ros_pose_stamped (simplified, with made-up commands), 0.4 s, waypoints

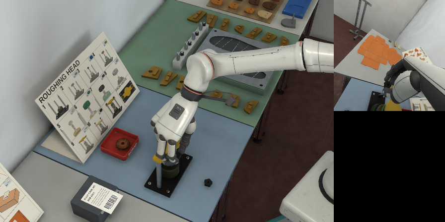R 479 364 229, 0 0 -100, -3 100 0, 20, tips 22 46 176, 34 87 178, 9 88 178, -14 60 80, -31 59 72. Base. Camera -92 1006 1350, 47 -49 -73, -72 -69 0
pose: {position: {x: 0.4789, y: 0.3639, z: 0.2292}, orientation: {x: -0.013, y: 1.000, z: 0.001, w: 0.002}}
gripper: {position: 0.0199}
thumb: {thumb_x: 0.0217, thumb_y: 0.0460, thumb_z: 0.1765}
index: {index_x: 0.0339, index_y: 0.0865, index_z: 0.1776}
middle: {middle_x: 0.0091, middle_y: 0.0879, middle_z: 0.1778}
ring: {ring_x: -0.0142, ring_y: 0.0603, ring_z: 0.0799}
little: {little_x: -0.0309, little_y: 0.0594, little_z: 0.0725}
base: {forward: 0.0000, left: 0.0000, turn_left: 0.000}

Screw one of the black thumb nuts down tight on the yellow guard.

pose: {position: {x: 0.5317, y: 0.3840, z: 0.2212}, orientation: {x: -0.009, y: 1.000, z: 0.000, w: 0.001}}
gripper: {position: 0.0051}
thumb: {thumb_x: 0.0226, thumb_y: 0.0593, thumb_z: 0.1727}
index: {index_x: 0.0325, index_y: 0.0800, index_z: 0.1758}
middle: {middle_x: 0.0088, middle_y: 0.0815, middle_z: 0.1755}
ring: {ring_x: -0.0144, ring_y: 0.0606, ring_z: 0.0795}
little: {little_x: -0.0303, little_y: 0.0593, little_z: 0.0724}
base: {forward: 0.0001, left: 0.0001, turn_left: 0.000}
